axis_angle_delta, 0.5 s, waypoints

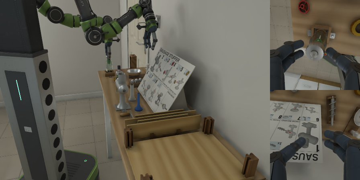R 241 -604 279, 0 0 -100, 77 63 0, 37, tips 0 -28 145, 12 26 147, -12 26 147. L 448 -253 151, 16 8 -98, -87 -46 -18, 46, tips 0 32 145, 12 -31 147, -12 -31 146. Base. Camera -1006 -848 545, 89 24 -40, 26 -97 -1

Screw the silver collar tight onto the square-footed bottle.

right position: 0.0 0.0 0.0; rotation: 0.03 -1.00 0.02 0.1; gripper: 3.8; thumb: 0.0 0.0 0.0; index: 0.0 0.1 0.0; middle: 0.0 0.1 0.0
left position: 0.2 0.0 -0.1; rotation: 0.00 0.00 1.00 69.9; thumb: 0.0 0.0 0.0; index: 0.0 0.0 0.0; middle: 0.0 0.0 0.0
base: 0.0 0.0 0.0
